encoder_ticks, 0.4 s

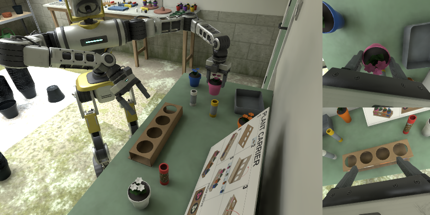R joints 106 11 -108 113 -122 53 -103, 416 102 161, 48 43 -77, 67 -74 0, 110. L joints 99 95 -103 97 -91 86 -58, 333 531 102, 0 0 -100, 87 50 0, 72. Torso joints 385. Base. Camera 1078 -55 664, -74 28 -62, 38 93 -3
3260,2170,814,3335,660,2652,874,110,3171,3125,875,3147,1009,3024,1387,72,385,0,0,2048

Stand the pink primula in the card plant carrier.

3259,2171,814,3335,660,2652,874,110,3217,3100,984,3209,1039,3178,1475,70,385,0,0,2048
